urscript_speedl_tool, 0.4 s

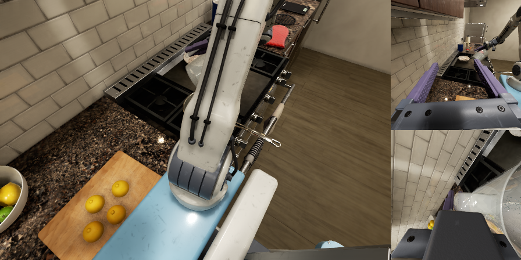R -19 367 597, -80 48 36, 55 83 10, 9. L -421 189 98, 34 8 94, 94 -11 -33, 80. Camera 678, 0 82 57, 100 0 0

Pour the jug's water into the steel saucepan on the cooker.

speedl(in_tool([0.066, 0.095, 0.026, -0.56, -0.10, -0.44]), a=5) # right
rq_move(255) # right
speedl(in_tool([0.000, 0.000, 0.000, 0.00, 0.00, 0.00]), a=5) # left
rq_move(0) # left
